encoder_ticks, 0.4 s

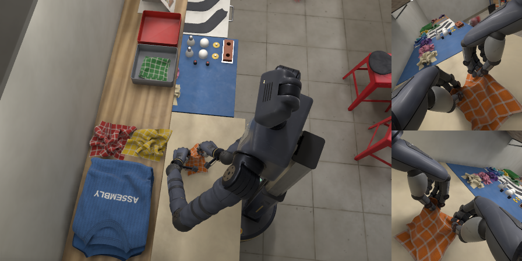R joints -8 6 -62 87 -53 -74 110, 307 7 88, 24 12 -96, 85 -51 14, 0, tips 16 49 121, 22 60 126, 4 57 125, -12 60 121, -28 55 109. L joints 28 35 -78 81 95 -25 -53, 365 56 84, -15 -21 -97, -37 92 -15, 0, tips 19 -47 121, 23 -60 126, 4 -52 123, -12 -52 119, -28 -54 109. Torso joints 931. Base. Camera 97 559 1784, 16 -36 -92, -90 -44 1
1953,2119,1344,3038,1446,1208,3299,0,16,49,121,22,60,126,4,57,125,-12,60,121,-28,55,109,2369,2449,1158,2964,3125,1761,1442,0,19,-47,121,23,-60,126,4,-52,123,-12,-52,119,-28,-54,109,931,0,0,2048

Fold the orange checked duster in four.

1947,2159,1336,3156,1478,1167,3216,0,17,53,119,21,50,122,4,55,123,-12,60,121,-28,55,109,2407,2490,1124,3068,2997,1777,1628,0,20,-70,108,20,-39,117,4,-48,121,-12,-52,120,-28,-54,109,931,0,0,2048
